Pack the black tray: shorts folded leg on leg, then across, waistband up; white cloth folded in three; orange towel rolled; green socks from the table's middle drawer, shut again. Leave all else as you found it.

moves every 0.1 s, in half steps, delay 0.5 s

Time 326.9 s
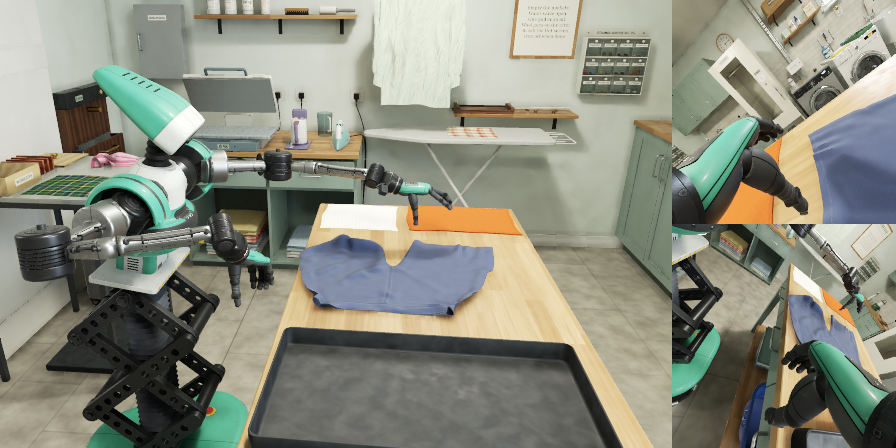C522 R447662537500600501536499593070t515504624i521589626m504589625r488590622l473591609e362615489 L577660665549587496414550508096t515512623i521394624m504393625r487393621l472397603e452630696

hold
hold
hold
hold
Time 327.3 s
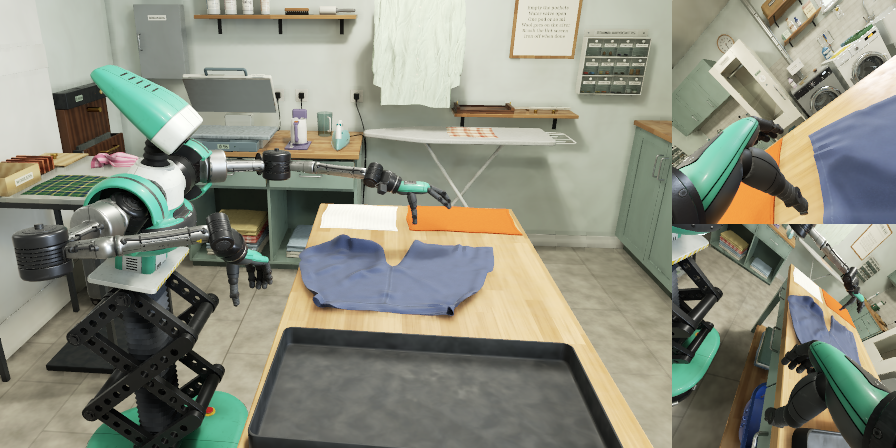C522 R447662537500600501536499593070t515504624i521589626m504589625r488590622l473591609e362615489 L577661665549587496414550508096t515512623i521394624m504393625r487393621l472397603e452630696

hold
hold
hold
hold
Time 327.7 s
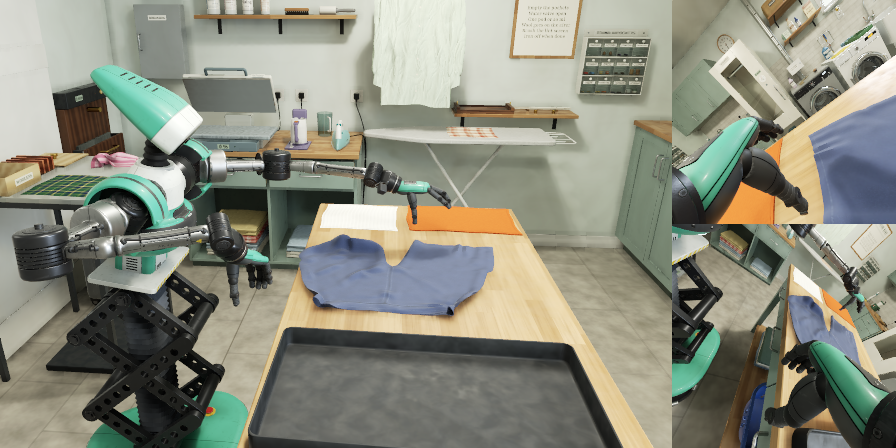C522 R447662537500600501536499593070t515504624i521589626m504589625r488590622l473591609e362615489 L577660665550587496414550508096t515512623i521394624m504393625r487393621l472397603e452630696

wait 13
R508498504500506500500t500505500i500497500m500496500r500496500l500496501 L480498496500502502500t500492502i500509502m500505500r500505500l500504502
R516498508500512500500i500496500m500495500r500495500 L456498494500504506500t500486502i500515502m500510500r500511500l500508504
R526498512500518500500i500496500 L430498490502506508500t500486501i500515501m500512500r500512500l500510505
R530498516500520500500t500503500i500499500m500499500l499501499 L414498486502508510500i500510500m500512500r500512500l500511503
R534496518500524500500t500508500i500497500m500498500 L406498484502508512500i500509499m500512500r500512500l500510502
R536496518500524500500t500500501i500499500m500499500 L408498484502508514500i500503499m500512500r500511500l500504501e462486558
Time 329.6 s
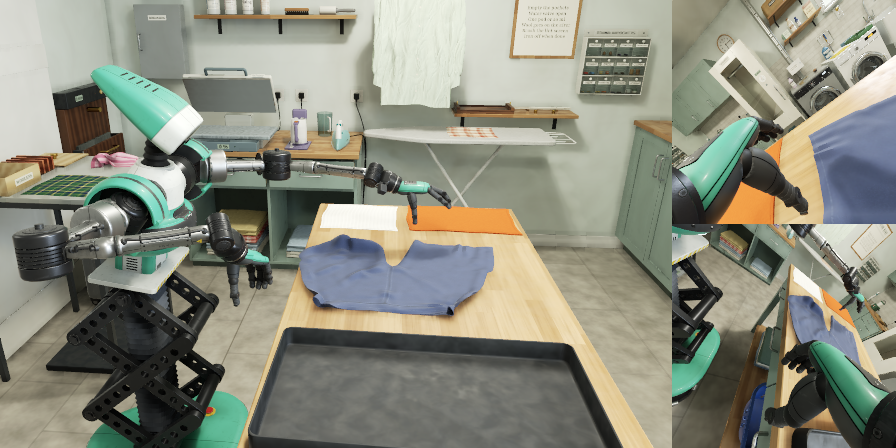C522 R447662537500600501536499593070t515504624i521589626m504589625r488590622l473591609e362615489 L577660665549587496414550508096t515512623i521394624m504393625r487393621l472397603e452630696

R536498520500524500500t500498500 L408498482502510514500t500499498i500504500m500505500r500505500l500502500
R536500520500524500500 L410498482502510514500t500493499i500503500m500504500r500503500
R534500522498524500500 L410500484502510514500t500493500i500506500
R534498522498524500500 L412498484502510514500t500499500i500502500
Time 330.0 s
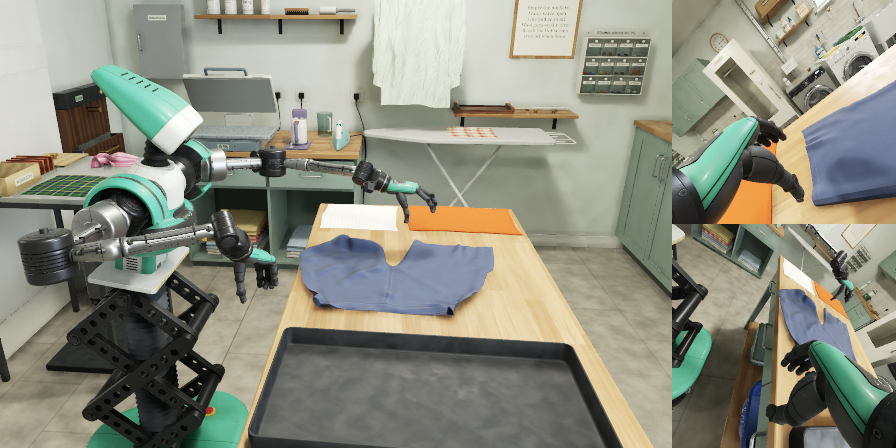C522 R453662540500600501547499588060t515510624i521585626m504585625r488585622l473583611e367618488 L562660662544589495411545513071t515496627i521412626m504408625r487408621l473412609e445630711

R534498522500524498500 L414498482502510514500t500499500
R534498522500524498500 L416498482502508514500t500498500
R534500524500526500500 L418500482502508514500i500499500e472486526
R534500526500526500500 L418500482502508512500
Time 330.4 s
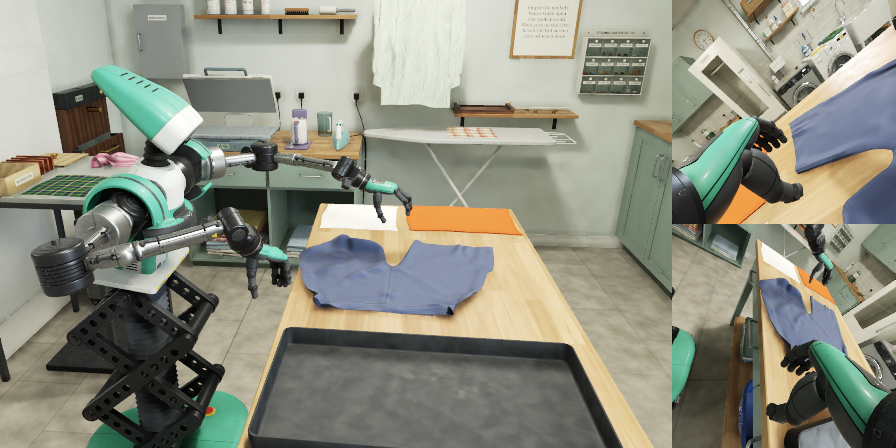C522 R459662543500600501560500580059t515510625i521584626m504584625r488585622l473583611e372622488 L546660659538592494409538518062t515494624i521417625m504416625r487416621l473415609e439628719

R534504526498528500500 L420504482504506512500
R534504526498528498500 L420506482504504510500
R534508528500528498500 L422510482502504510500
R532510528500528500500 L422514482502506510500
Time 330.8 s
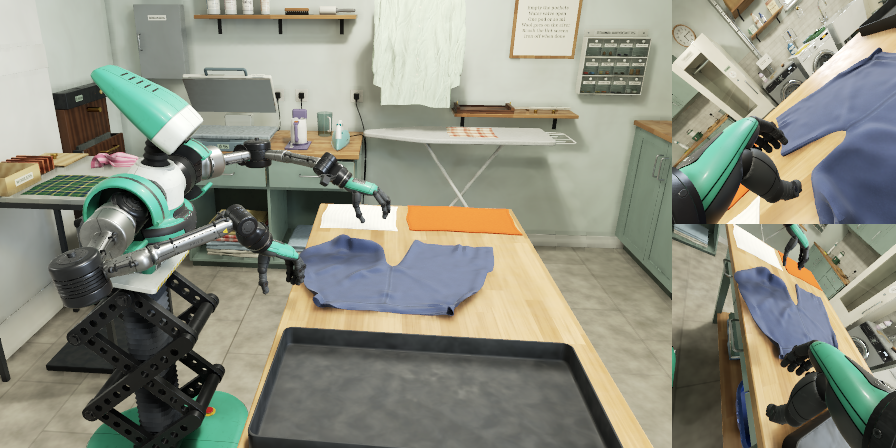C522 R467661548500600500575500567060t515509624i521584626m504584625r488585622l473583611e382630488 L526660655528596493407529524056t515489624i521419625m504418625r487417621l473415609e431626727

R532512528500528500500 L424518482502506510500
R534516530498528500500 L426522482504504510500
R534518530498530498500 L428526482504504510500
R532518532500530500500 L430526482504504510500
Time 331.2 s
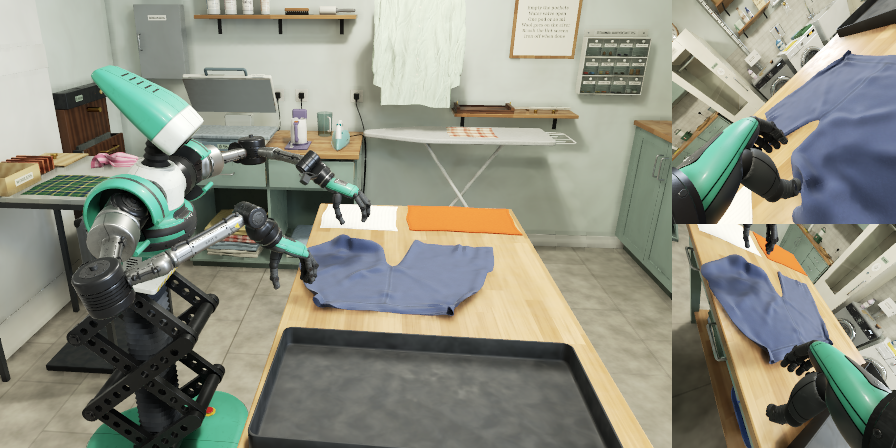C522 R474662553500600500586500551060t515509624i521584626m504584625r488585622l473583611e391636491 L510661652521598494407522528055t515488624i521418625m504418625r487417621l473415609e426626731

R532518532500528500500 L432528482502504510500e490498506
R532518532498526500500 L434528482502504510500
R526518526498522498500 L446522486502504508500
R516514518500516498500 L462516490502504506500
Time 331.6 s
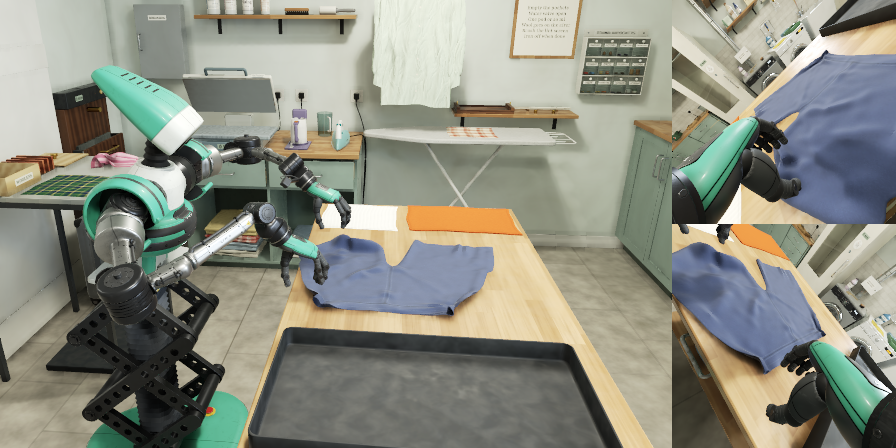C522 R481665559500600500595500532060t515509624i521584626m504584625r488585622l473583611e401642495 L495665648515599496406516531055t515488624i521418625m504418625r487417621l473415609e423626733

R508506510 L480508494
hold
R500500500500500500500
hold
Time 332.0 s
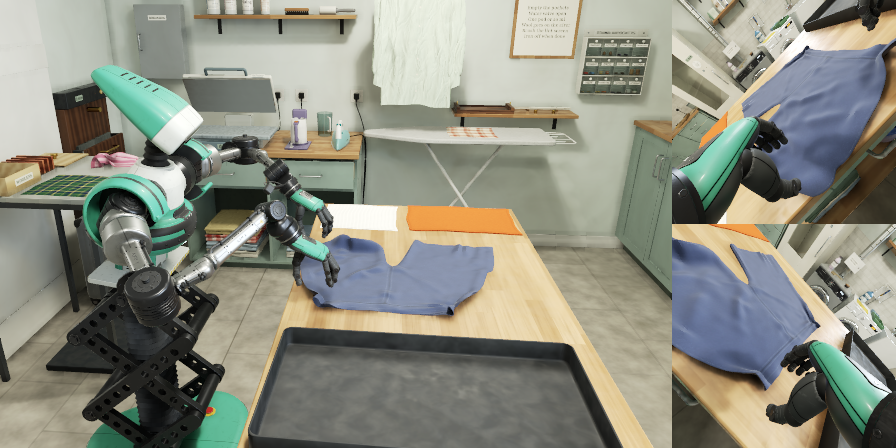C522 R488669565499600500599501513060t515509624i521584626m504584625r488585622l473583611e410646501 L481671645509600497407509534055t515488624i521418625m504418625r487417621l473415609e421627734

R500498500
R500504502 L500504500
R500512502500502500500 L498512500
R500526504 L498522500
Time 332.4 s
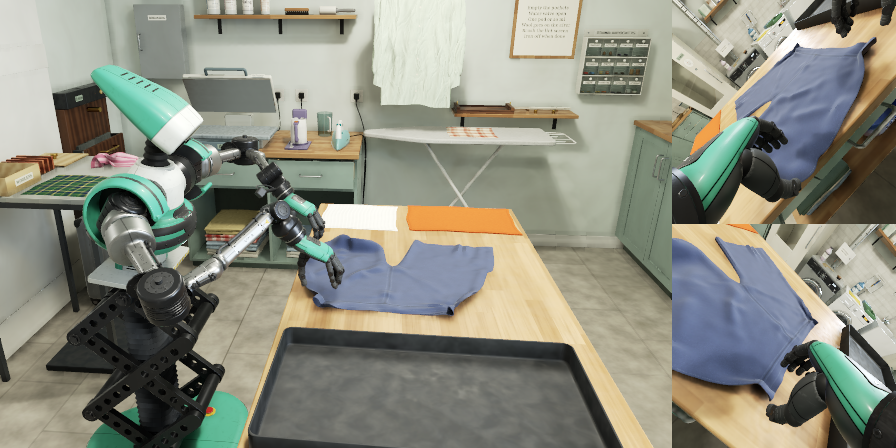C522 R490670567500600500600500508060t515509624i521584626m504584625r488585622l473583611e412647503 L477673644507600497407507535055t515488624i521418625m504418625r487417621l473415609e421627734

R500536506500502500500 L496532498
R500542506500502500500 L496538498
R502542506498504500500 L496538498
R502538506 L496532500
R500528504500502500500 L496526500
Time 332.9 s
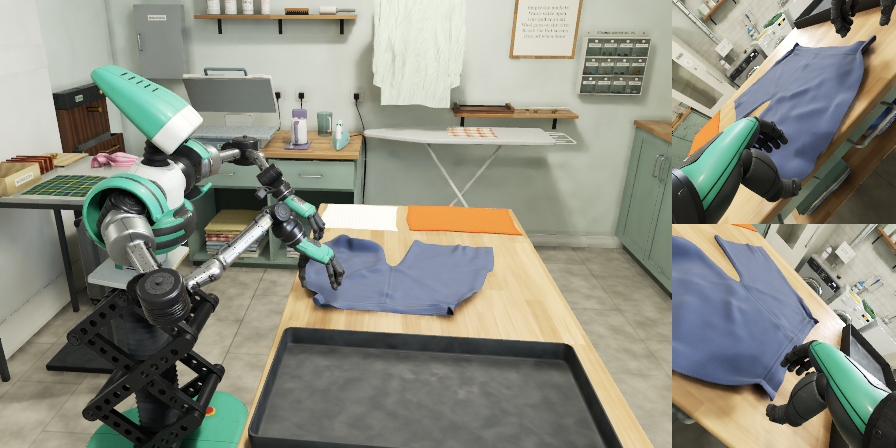C522 R490672567500600500600500507060t515509624i521584626m504584625r488585622l473583611e412647503 L477674644507600497407507536055t515488624i521418625m504418625r487417621l473415609e421627734

R498518502 L498516500
hold
R500502500
L498500500
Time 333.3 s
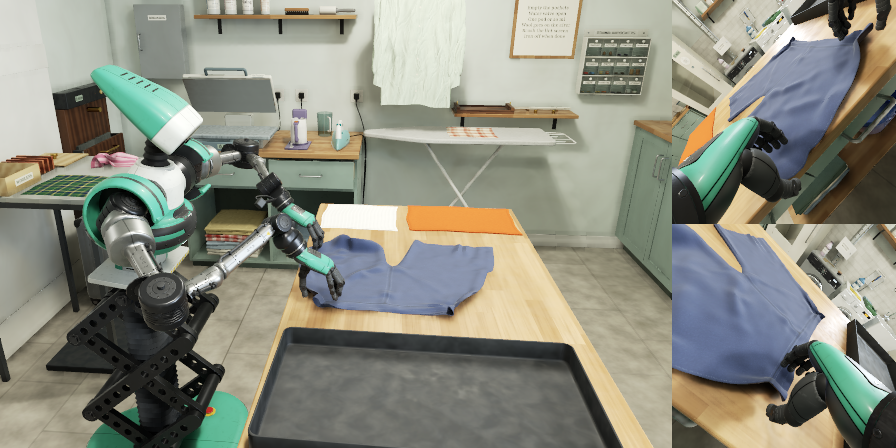C522 R490681568500600500600500505060t515509624i521584626m504584625r488585622l473583611e411651504 L476683643507600498407507536055t515488624i521418625m504418625r487417621l473415609e421630734

hold
Rt500501500l499505499 Li500501500l500501500
Rt500505500i500496500m500495500r500495500l499503498 Lt500495500i500505500m500505500r500505500l500505500
hold
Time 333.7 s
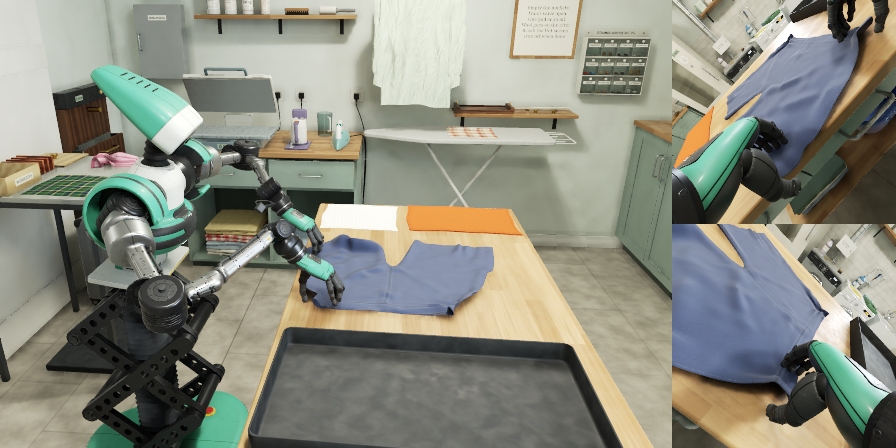C522 R490684569500600500600500504060t515509624i521584626m504584625r488585622l473583611e411652504 L476685643507600497407507535055t515488624i521418625m504418625r487417621l473415609e421631734

Rt500505500i500495500m500495500r500495500l500499499 Lt500495500i500505500m500505500r500505500l500505500
Rt500504500i500495500m500495500r500495500l500496500 Lt500496500i500505500m500505500r500505500l500505500
Rt500504500i500495500m500495500r500495500l500495500 Lt500496500i500505500m500505500r500505500l500505500
Rt500504500i500494500m500495500r500495500l500495500 Lt500496500i500505500m500505500r500505500l500505500
Rt500504500i500494500m500495500r500495500l500495500 Lt500496500i500505500m500505500r500505500l500505500
Rt500504500i500494500m500495500r500495500l500495500 Lt500496500i500505500m500505500r500505500l500505500
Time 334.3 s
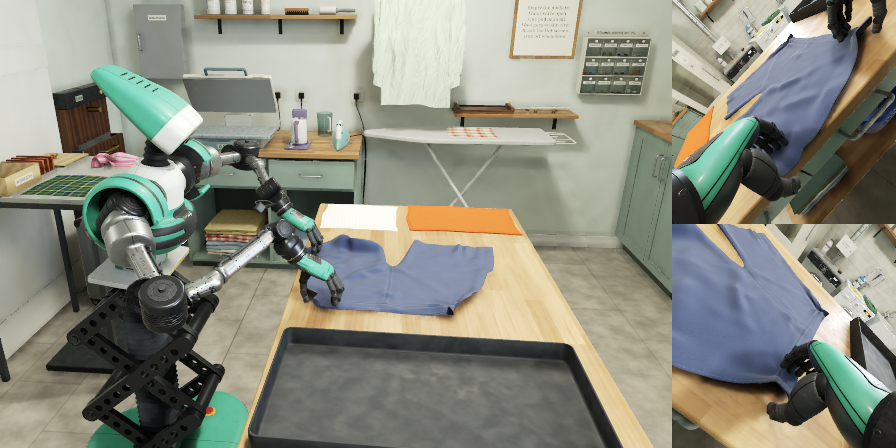C522 R490684569500600500600500505052t515513624i521581626m504580625r488581622l473586609e411652504 L476685643507600497407507535047t515485624i521423625m504422625r487422621l473420609e421631734

Rt500504500i500494500m500495500r500494500l500495500 Lt500496500i500505500m500505500r500505500l500505500
Rt500504500i500494500m500495500r500494500l500495500 Lt500496500i500505500m500505500r500505500l500505500
Rt500504500i500494500m500495500r500494500l500495500 Lt500496500i500505500m500505500r500505500l500505500
Rt500504500i500494500m500495500r500494500l500495500 Lt500495500i500505500m500506500r500505500l500505500
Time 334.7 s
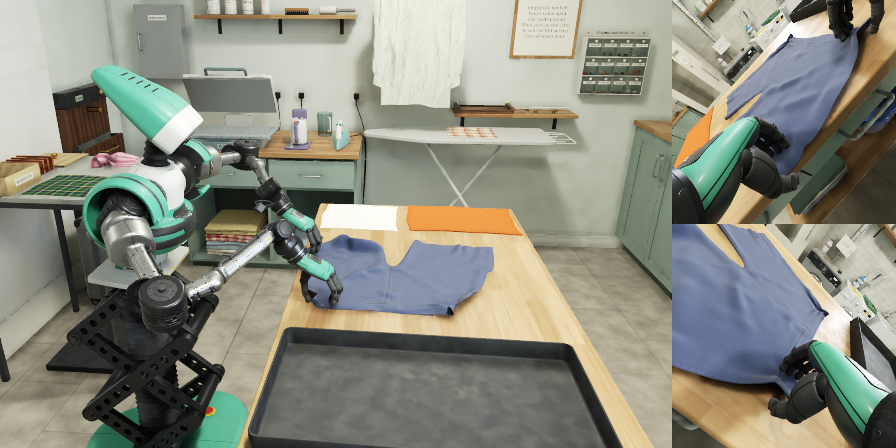C522 R490684569500600500600500505041t515518624i521574626m504574625r488575622l473580609e411652504 L476685643507600497407507535037t515480624i521429625m504428625r487427622l473426609e421631734

Rt500504500i500494500m500495500r500494500l500495500 Lt500495500i500505500m500506500r500505500l500505500
Rt500505500i500493500m500495500r500494500l500495500 Lt500495500i500505500m500506500r500505500l500505500
Rt500505500i500493500m500495500r500494500l500495500 Lt499495500i500506500m500506500r500505500l500505500
Rt499505500i500493499m500495500r500494500l500495500 L500500500t499495500i500506500m500506500r500505500l500505500
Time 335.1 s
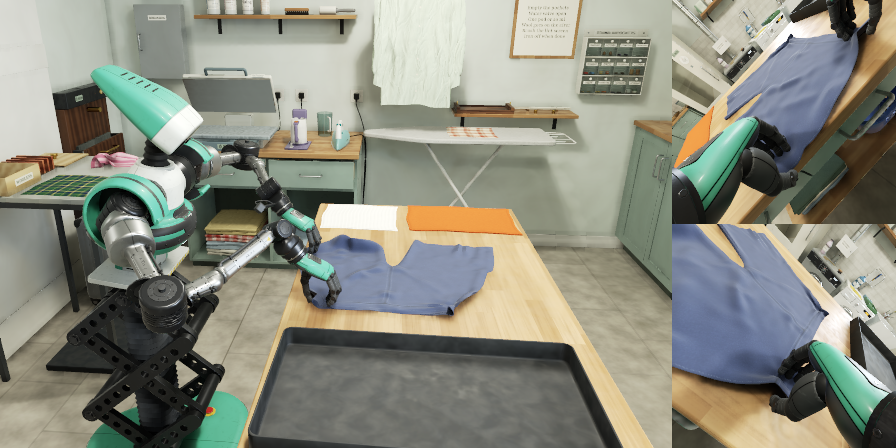C522 R490684569500600500600500505030t515522624i521567626m504568625r488568622l472573609e411652504 L476685643507600497407507535026t515475624i521435625m504434626r487434622l473433609e421631734

Rt499505500i500493499m499494500r500494500l500495500 Lt500494500i500507500m500507499r500505500l500505500
Rt500505500i500493500m499494500r500494500l500495500 Lt500494499i500507499m500507499r500505500l500505500
Rt500505500m500494500r500494500l500495500 Lt501493500i500508499m500507499r500505500l500505500
Rt500505500i500495499m500494500r500494499l500495500 Lt501493499i500508498m500507499r500505500l500505500
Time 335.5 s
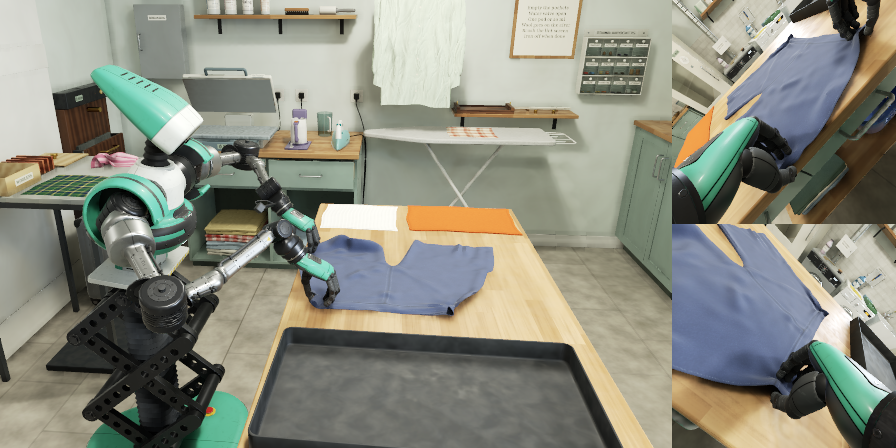C522 R490684569500600500600500505018t516528624i521560626m504562626r488560622l472567609e411652504 L476685643507600497407508536015t516470625i521440626m504440626r487440622l472439609e421631734

Rt500506500i500495499m500494500r500495499l500495500 Lt501493499m500505499r500506500l500505500
Rt500506500m500494500l500495500 Lt501489497i499506498m501505498
Rt500508499m500495499l500495500 Lt503476491i498512495m501508496
Rt501512497i499494498m501495498l500494500 Lt505465485i498518492m501511494
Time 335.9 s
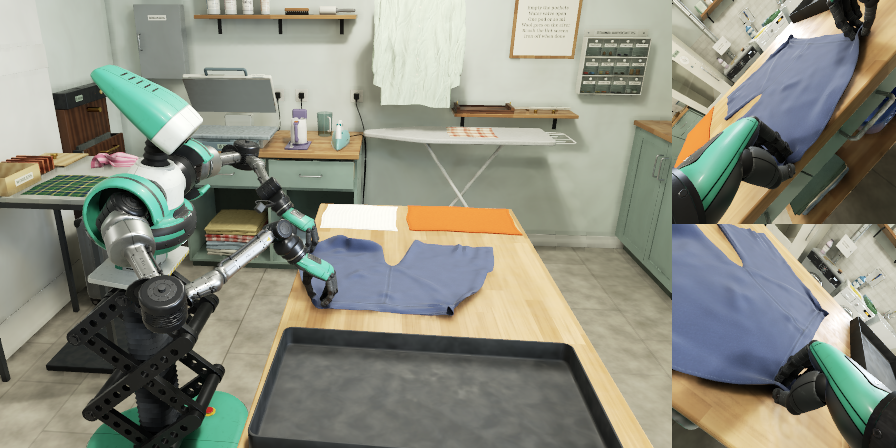C522 R490684569500600500600500505005t515533625i521552626m504555626r488553622l472561609e411652504 L476685643507600497407508536005t514466625i521446626m504446626r487446622l472445609e421631734

Rt502525491i498487495m501492496 Lt505464483i498520491m501512494
Rt504536483i498481491m501489493
Rt504537482i498479490m501488493 Lt505464483
Rt505536482
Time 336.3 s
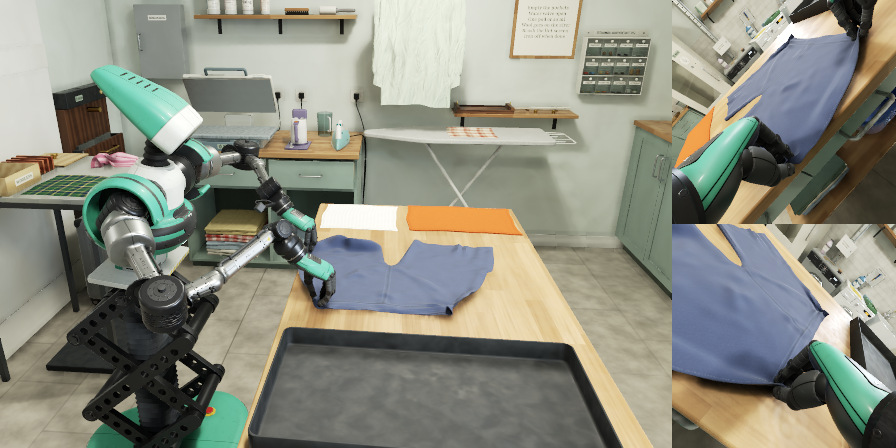C522 R490684569500600500600500505000t515535626i521550625m504550627r488547621l472554609e411652504 L476684643507600497407508536002t514465625i521449626m504448627r487451622l472451609e421631734

Rm502490494 Lm502512494
Ri497480490 Lm502513494
hold
Lt505463482i496520490
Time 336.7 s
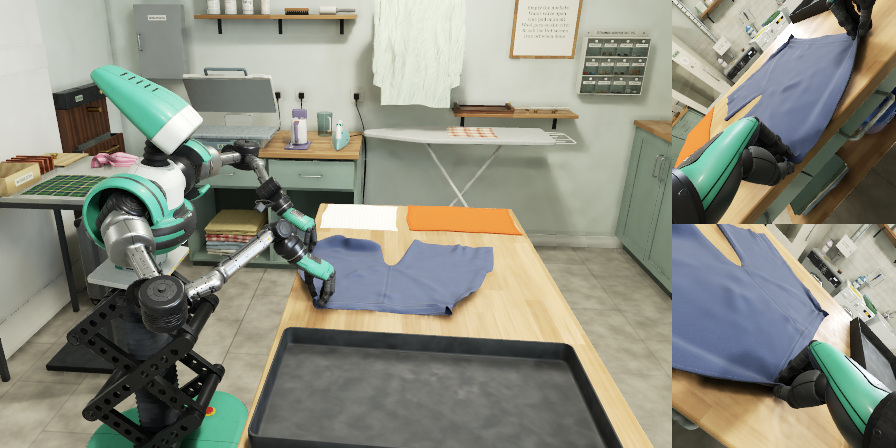C522 R490684569500600500600500505000t514537625i520550626m502548626r488547621l472549609e411652504 L476684643507600497407508536000t515464625i522449626m503448627r487451622l472451609e421631734

hold
hold
hold
hold
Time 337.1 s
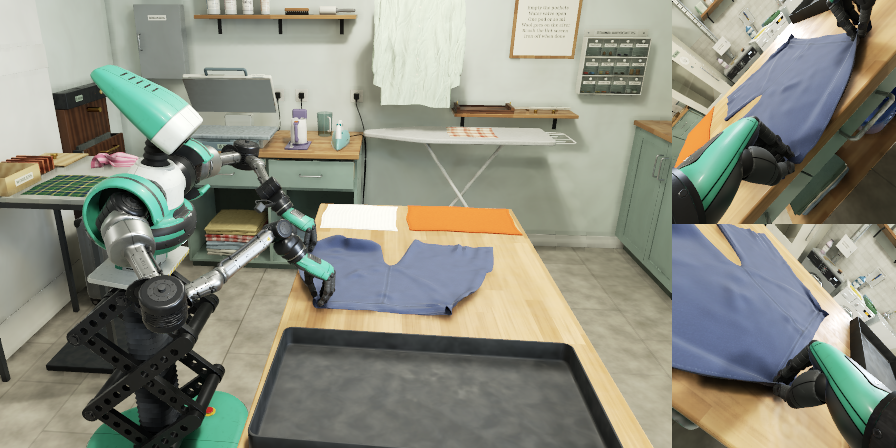C522 R490683569500600500600500505000t516538625i522550626m508549626r488547621l472549609e411652504 L476684643507600497407508536000t515464625i522449626m502448627r487451622l472451609e421631734

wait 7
R502494500 L502494500
R506488498500502498500 L506484500
R508480498 L512470500
R510474498500500498500 L516460500498500498500
R510472498500500498500e508484498 L518458498
R510472496500500496500e508486500 L518458498500498496500
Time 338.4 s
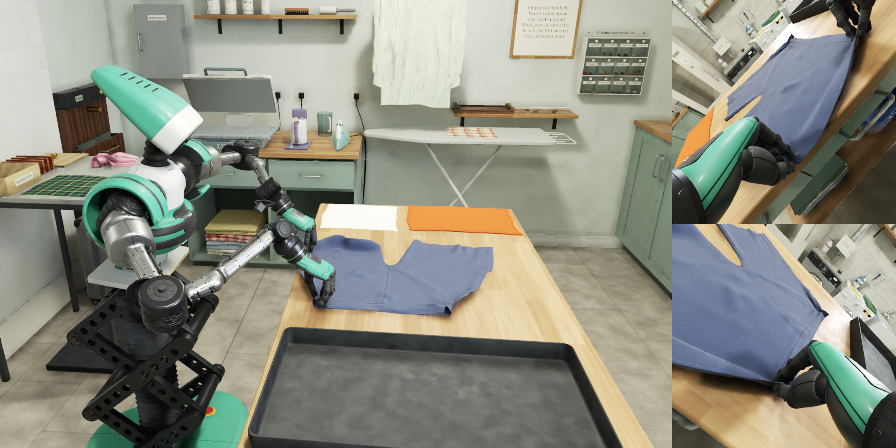C522 R490683569500600500600500505000t516538625i522550626m508549626r488547621l472549609e411652504 L476684643507600498407508536000t515464625i523449626m501449627r487452622l472451609e421631734

R510472496e506488500 L518458498e510482496
R510474496 L518458498500500498500
R510476498500500498500 L514466498498500498500
R506484500 L508478500
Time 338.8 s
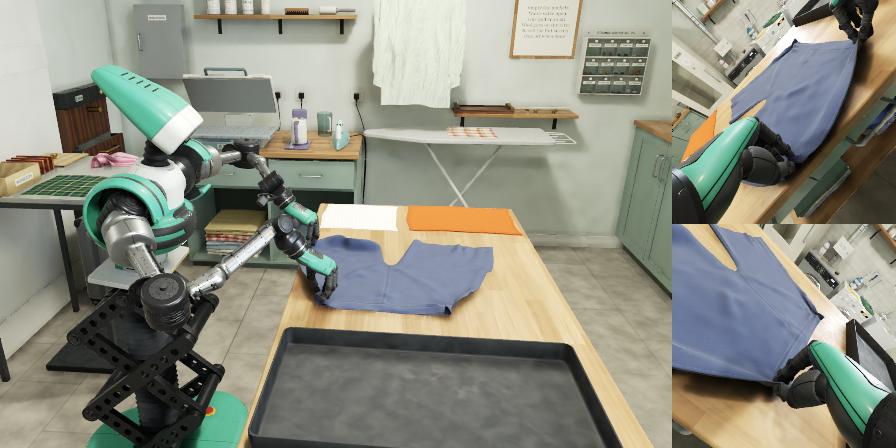C522 R492679568501600500600499504000t516538625i522550626m508549626r488547621l472549609e412651505 L478678643508600497407508536000t515463625i523449626m501449627r487453622l472451609e421630734

R502492500 L504486500
L502494500
hold
hold
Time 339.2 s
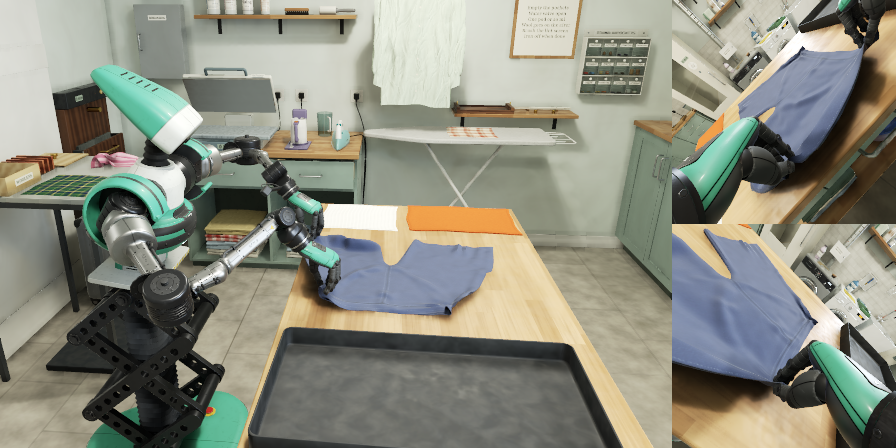C522 R494674567503600500600497504000t516538625i522550626m508549626r488547621l472549609e414648505 L483669643509599497407510535000t515463625i523449626m501449627r487453622l472451609e423626733

hold
R502494498500500498500 L506486500500500498500
R506490498 L514470498
R510482498500500496500 L524454496498500496500
R512480498500500496500 L530448496498500494500
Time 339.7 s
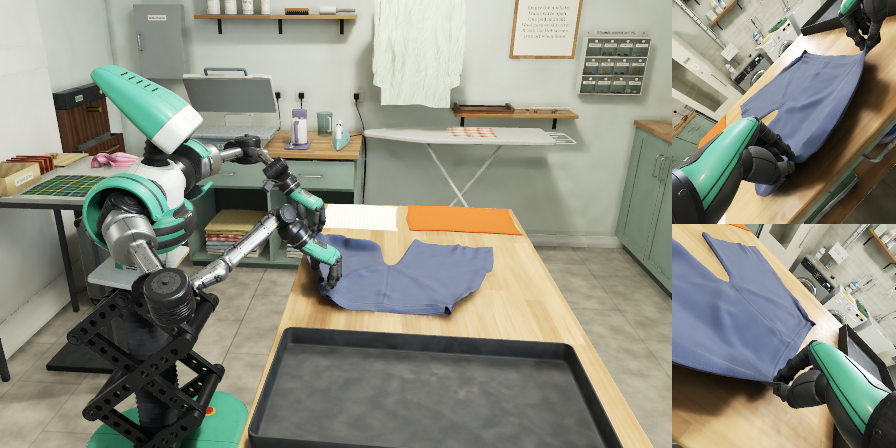C522 R495673568503600500600497504000t516538625i522550626m508549626r488547621l472549609e414648505 L483668643510599496407511535000t515463625i523449626m501449627r487453622l472451609e423626733

R514478498500500494500 L536444496498500494500
R514482498 L538446494498500494500
R516484498502498496500 L540450492498500494500
R516484498502500494500 L544454492498500492500e520484484
R516484498500500494500 L546458492498500492500e522484480
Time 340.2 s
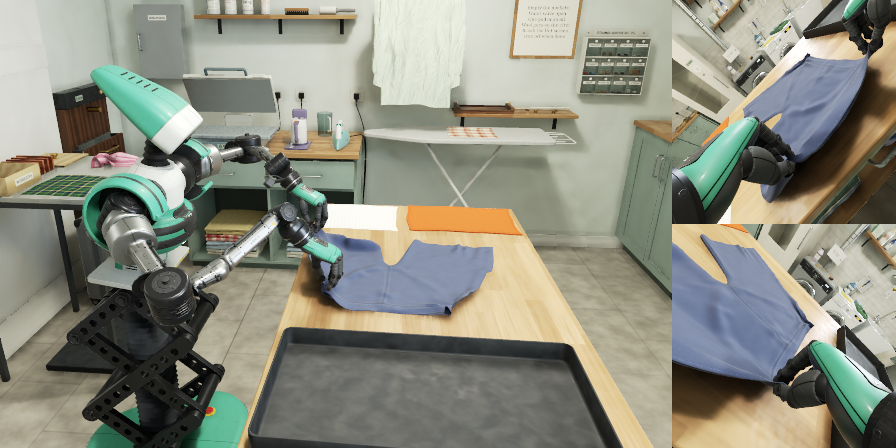C522 R496670567505600500600495504000t516538625i522550626m508549626r488547621l472549609e415647505 L487661642512599495407513535000t515463625i523449626m501449627r487453622l472451609e425624731

R514486498500500494500 L550460490498500492500e522490482
R516486498500500494500 L552462488496500494500e524490478
R514490498500500494500 L554468488496500494500
R512492498 L544476490498500494500
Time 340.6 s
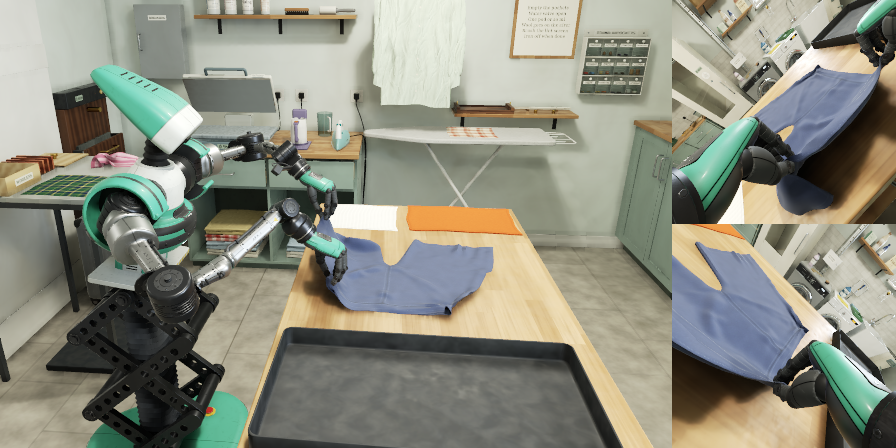C522 R499667567508600500600492504000t516538625i522550626m508549626r488547621l472549609e416647506 L494652641515599494408517535000t515463625i523449626m501449627r487453622l472451609e428622729

R508494498500500496500 L532484494
R504496500 L516490498500500496500
hold
L500498500
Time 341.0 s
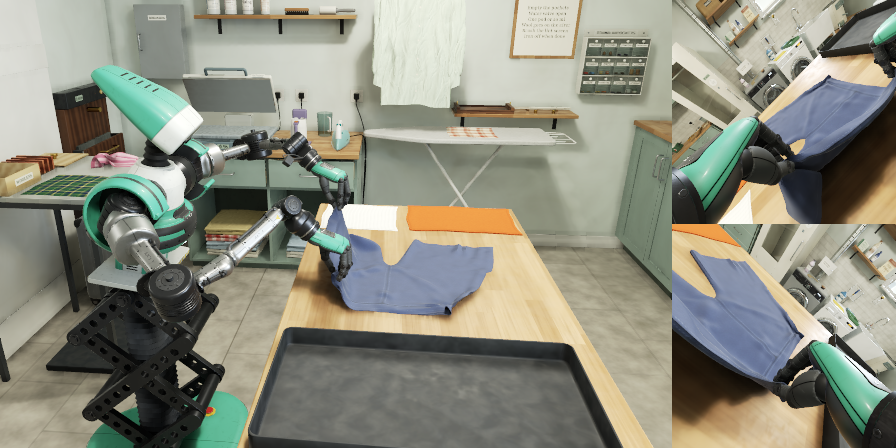C522 R503664566512599501599488504000t516538625i522550626m508549626r488547621l472549609e417646506 L506643639520598492409522534000t515463625i523449626m501449627r487453622l472451609e434619724

hold
hold
hold
B504500500
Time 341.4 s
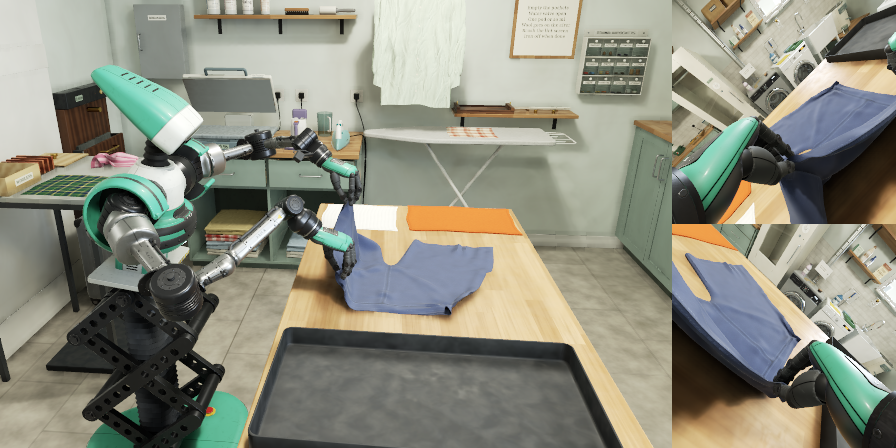C522 R505663566514599501599486504000t516538625i522550626m508549626r488547621l472549609e417646507 L512640637523597492409524535000t515463625i523449626m501449627r487453622l472451609e436619722

R500498500 B510500500
B517500500
B523501500
B529501501
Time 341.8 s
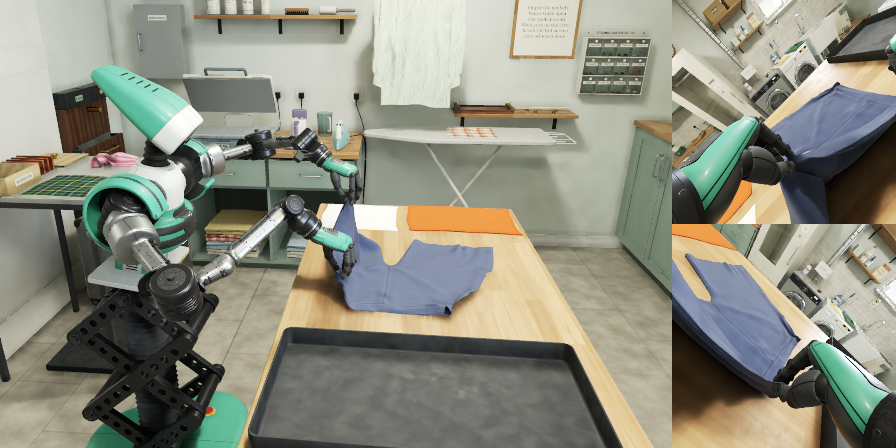C522 R504663566514599501599486504000t516538625i522550626m508549626r488547621l472549609e417646507 L512640637523597492409525534000t515463625i523449626m501449627r487453622l472451609e436619722

B533501501
B536501501
B539501500
B540501500
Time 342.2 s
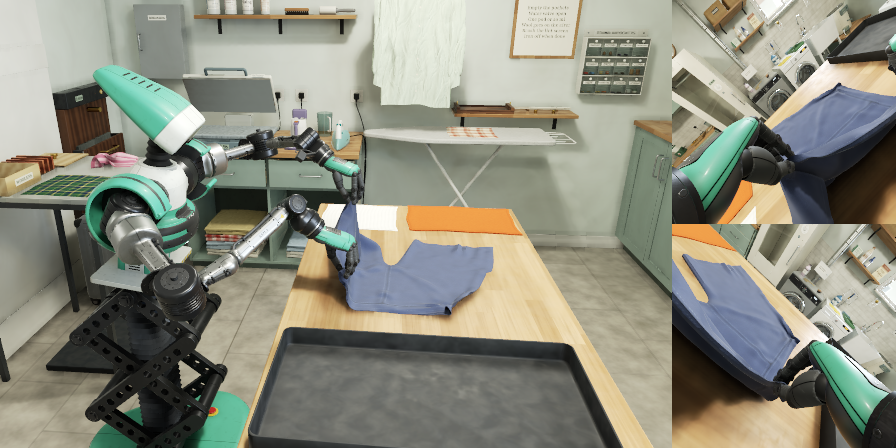C522 R509663566515599501599485504000t516538625i522550626m508549626r488547621l472549609e423646506 L516640637523597492409525534000t515463625i523449626m501449627r487453622l472451609e442619721

B539501500
B536501501
B533501501
B528501500
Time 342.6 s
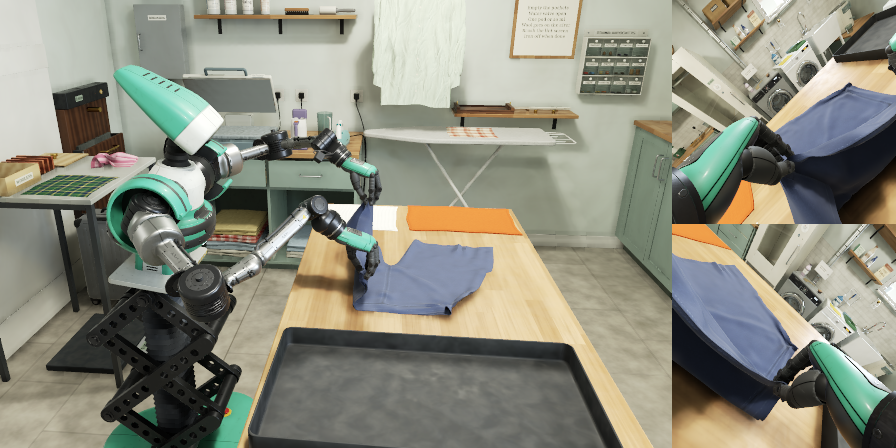C522 R523663565514599501599486504000t516538625i522550626m508549626r488547621l472549609e438646505 L530640636523597492409525534000t515463625i523449626m501449627r487453622l472451609e456619720

B523501500
L496498500 B517500500
B510500500
R496498500500500500500
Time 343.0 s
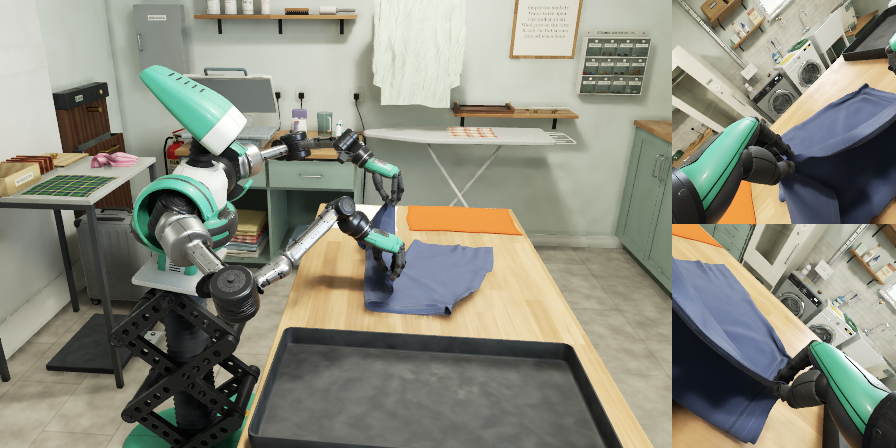C522 R539664564514599501599486504000t516538625i522550626m508549626r488547621l472549609e453646504 L546641636523597492409524534000t515463625i523449626m501449627r487453622l472451609e471619720

hold
hold
hold
hold
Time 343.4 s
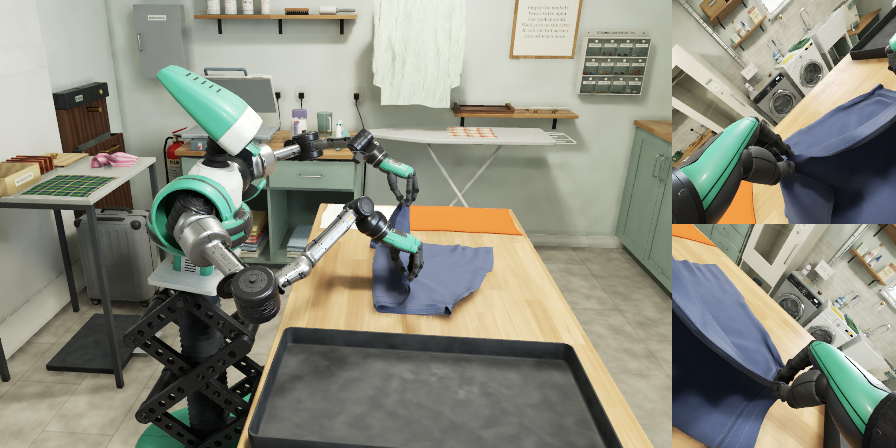C522 R547663564514599501599486504000t516538625i522550626m508549626r488547621l472549609e460646504 L554641635523597492409524534000t515463625i523449626m501449627r487453622l472451609e478619719

hold
hold
hold
hold
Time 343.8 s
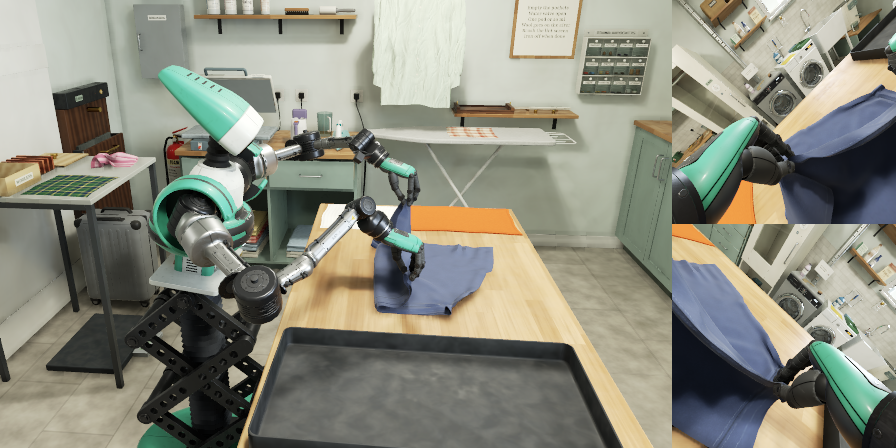C522 R547663564514599501599486504000t516538625i522550626m508549626r488547621l472549609e460646504 L554640635523597492409525534000t515463625i523449626m501449627r487453622l472451609e478619719

hold
L500500500
hold
hold
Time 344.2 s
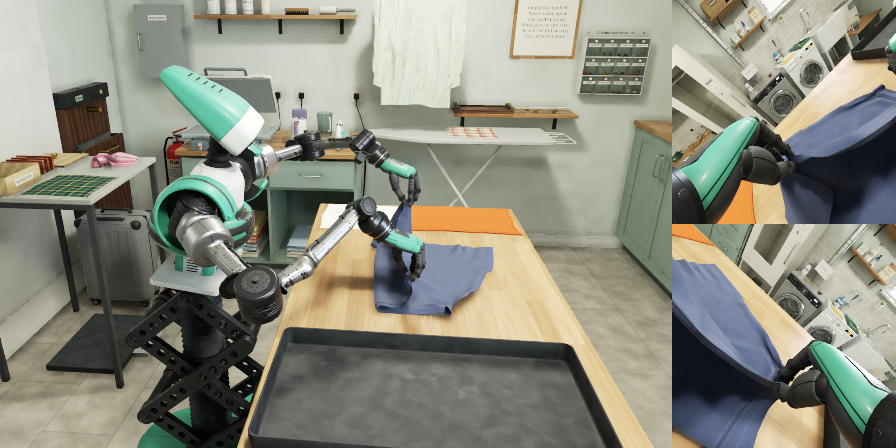C522 R547663564514599501599486504000t516538625i522550626m508549626r488547621l472549609e460646504 L554641635523597492409525534000t515463625i523449626m501449627r487453622l472451609e478619719

hold
hold
hold
hold
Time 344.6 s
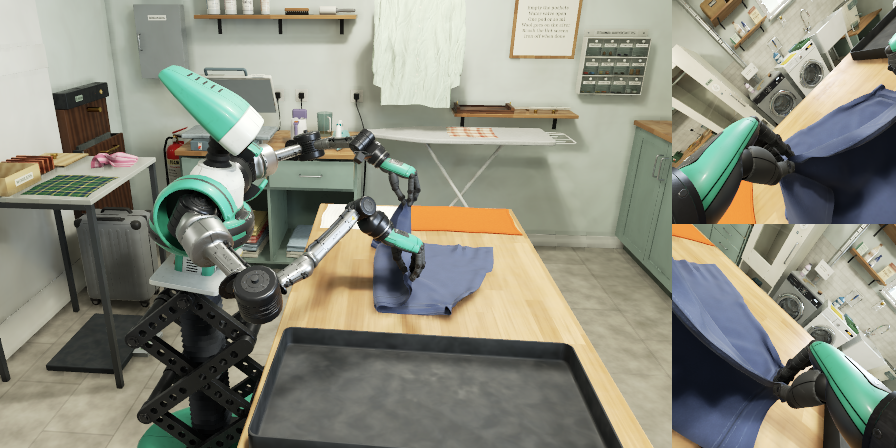C522 R547663564514599501599486504000t516538625i522550626m508549626r488547621l472549609e460646504 L554641635523597492409525534000t515463625i523449626m501449627r487453622l472451609e478619719

hold
hold
hold
R504502498 L510506498
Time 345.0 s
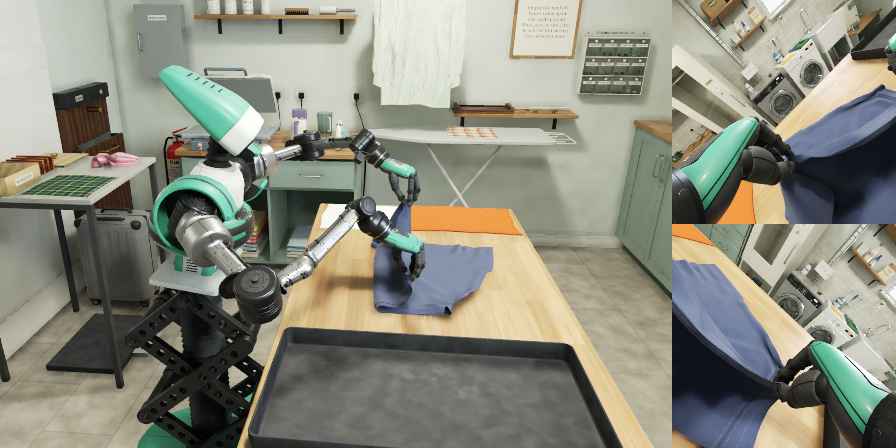C522 R547663564514599501599486504000t516538625i522550626m508549626r488547621l472549609e460646504 L554641635523597492409525534000t515463625i523449626m501449627r487453622l472451609e478619719

R510506496500500498500 L520514496500500498500
R516510494500500496500 L532524492
R520512494500500496500 L540530490498500496500
R520514494500500496500 L546534490
R520514494500500496500 L546532492498500496500
R520514492500500496500 L544532492498500496500
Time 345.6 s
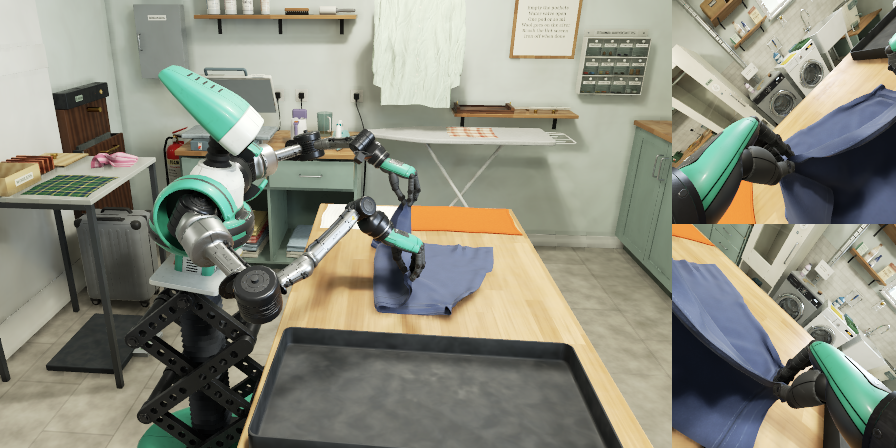C522 R547663564514599501599486504000t516538625i522550626m508549626r488547621l472549609e460646504 L555641635523597492409525534000t515463625i523449626m501449627r487453622l472451609e479619719

R522514492500500494500 L542532490498500494500
R522514492 L544534490
R520514494500500496500 L544534490498500496500
R520514492500500496500 L544536492498500496500e514510480
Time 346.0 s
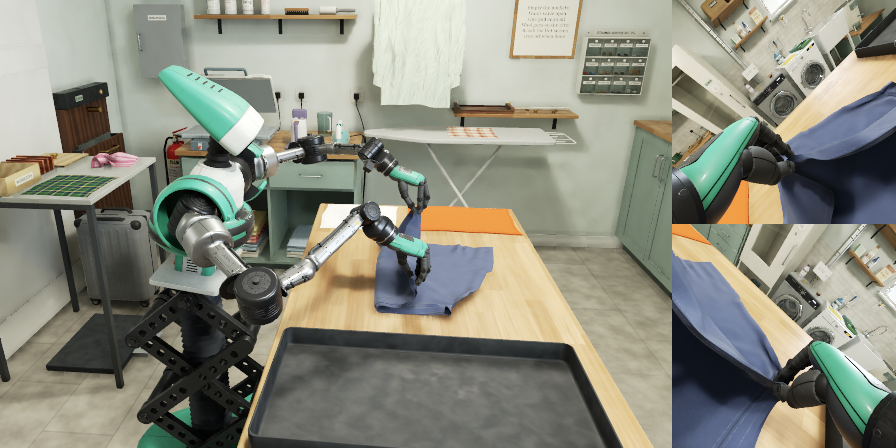C522 R552666562517599501599483504000t516538625i522550626m508549626r488547621l472549609e461648505 L564648633525596491410527534000t515463625i523449626m501449627r487453622l472451609e483623715

R520516494500500496500 L542536492
R520514492500500496500 L542534492500500496500
R520514494500500496500 L542534492
R520514492500500496500 L542534490498500496500
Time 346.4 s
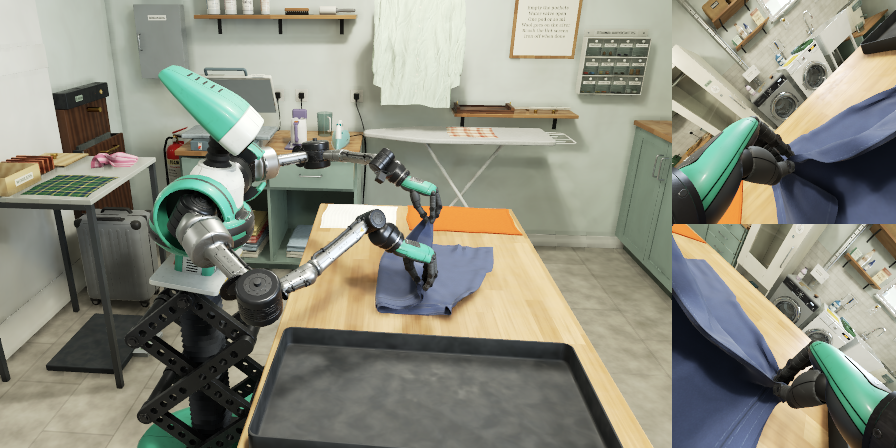C522 R556669561519598501598481504000t516538625i522550626m508549626r488547621l472549609e461649506 L573654631527596490410529534000t515463625i523449626m501449627r487453622l472451609e486626710

R520514494500500496500 L544534492
R520516492500500496500 L542536492
R520516494500500496500 L542536492500500498500
R520516492 L542536490500500496500
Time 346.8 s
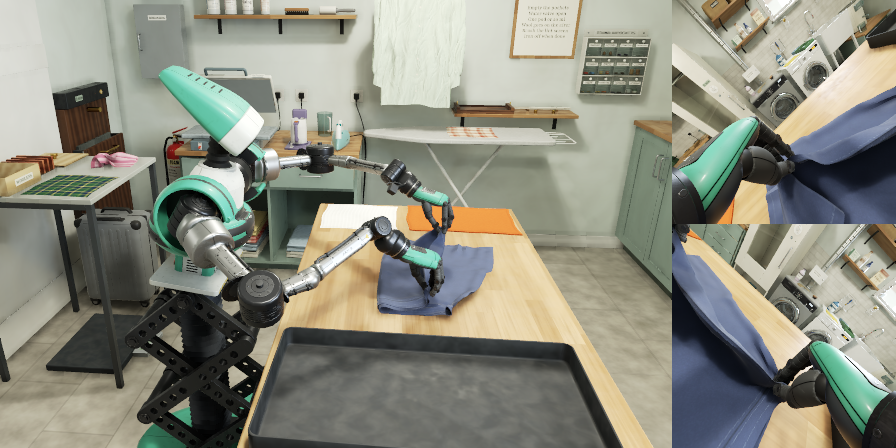C522 R561672559522598501598478504000t516538625i522550626m508549626r488547621l472549609e461650507 L582662629529595489411531534000t515463625i523449626m501449627r487453622l472451609e489628705

R520514494500500496500 L540536492
R516512494 L532530494
R510508496 L522520496498500498500
R506504498 L512510498
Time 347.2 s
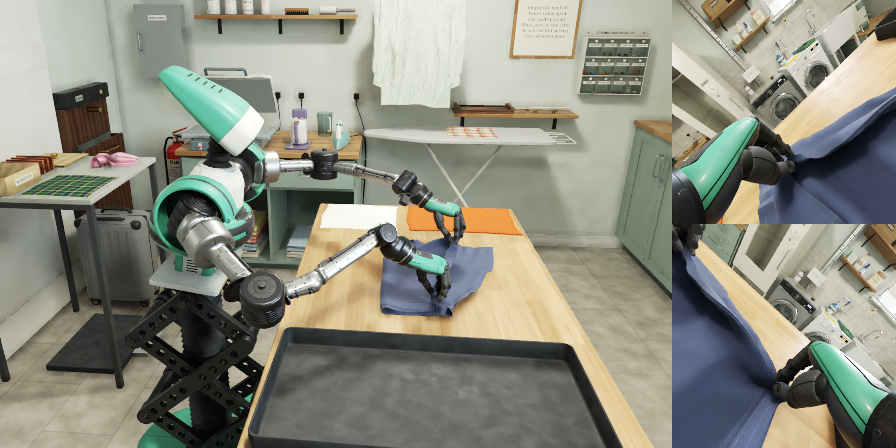C522 R565676558524597501597476504000t516538625i522550626m508549626r488547621l472549609e462652508 L591669628530595488412532534000t515463625i523449626m501449627r487453622l472451609e493632698

hold
hold
R498498500
hold
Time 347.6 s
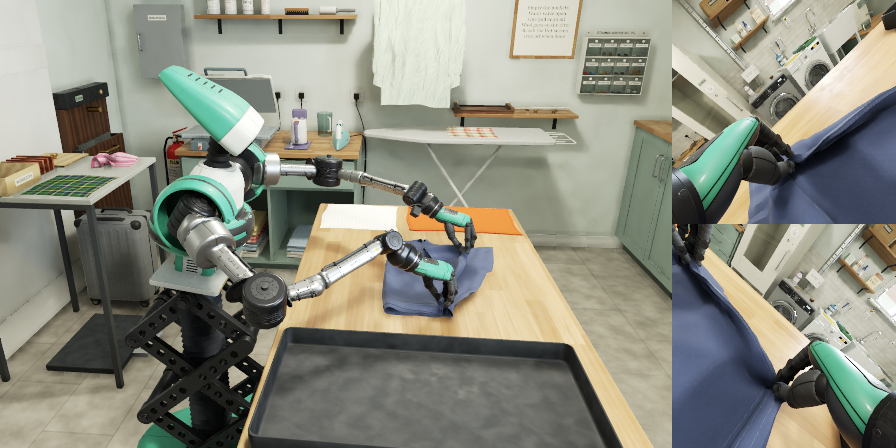C522 R569679557526597501597474504000t516538625i522550626m508549626r488547621l472549609e463653509 L598676626531594488412533534000t515463625i523449626m501449627r487453622l472451609e495635691

hold
hold
R504500498 L504500500
R508502498 L510504500500498498500
